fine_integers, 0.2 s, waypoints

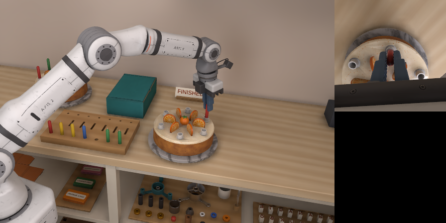R 646 -417 139, 12 -8 -99, -55 -83 0, 11. Base. Camera -398 -674 752, 80 32 -52, 39 -92 4
64612,-41658,13853,29590,-8884,2176,1071,0,0,0

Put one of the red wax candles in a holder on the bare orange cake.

64629,-41667,13922,29608,-8824,2183,2371,-27,1,0
